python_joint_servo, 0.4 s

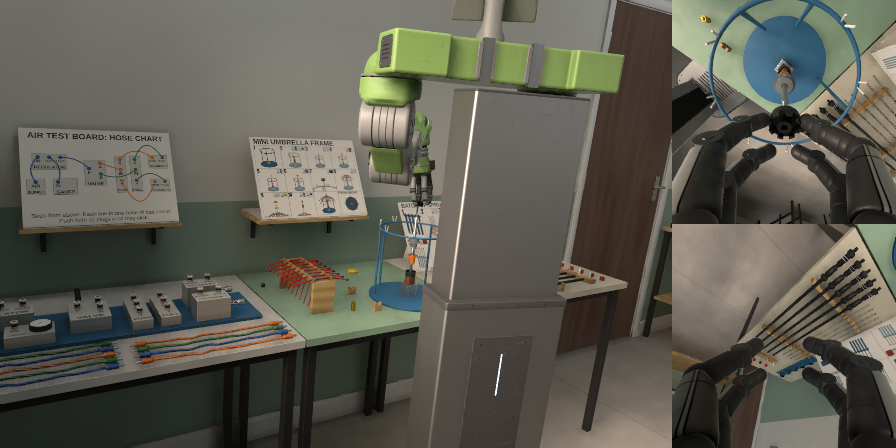R joints 43 -5 60 89 115 155 12, 428 -519 378, 35 -31 -88, 53 84 -9, 39, tips 18 -28 147, 18 27 146, -18 27 146, -18 -27 146. L joints -30 52 38 18 138 138 -56, 578 -143 349, -10 -14 -98, 80 -60 0, 29, tips 18 22 147, 18 -22 147, -18 -16 145, -18 16 145. Torso joints 748. Base. Camera -1026 612 639, 94 -27 -22, -26 -96 7
right.servo_j([0.753, -0.090, 1.041, 1.552, 1.999, 2.707, 0.212])
right.gripper.move(0.039)
right.move_thumb(0.018, -0.028, 0.147)
right.move_index(0.018, 0.027, 0.146)
right.move_middle(-0.018, 0.027, 0.146)
right.move_ring(-0.018, -0.027, 0.146)
left.servo_j([-0.528, 0.899, 0.658, 0.312, 2.411, 2.403, -0.979])
left.gripper.move(0.029)
left.move_thumb(0.018, 0.022, 0.147)
left.move_index(0.018, -0.022, 0.147)
left.move_middle(-0.018, -0.016, 0.145)
left.move_ring(-0.018, 0.016, 0.145)
torso.move(0.748)
base.move(0.000, 0.000, 0.000)

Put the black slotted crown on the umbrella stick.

right.move_index(0.018, 0.028, 0.147)
right.move_middle(-0.018, 0.028, 0.147)
right.move_ring(-0.018, -0.028, 0.147)
left.servo_j([-0.527, 0.882, 0.636, 0.336, 2.430, 2.375, -0.962])
left.gripper.move(0.013)
left.move_thumb(0.018, 0.018, 0.146)
left.move_index(0.016, -0.016, 0.145)
left.move_middle(-0.018, -0.015, 0.145)
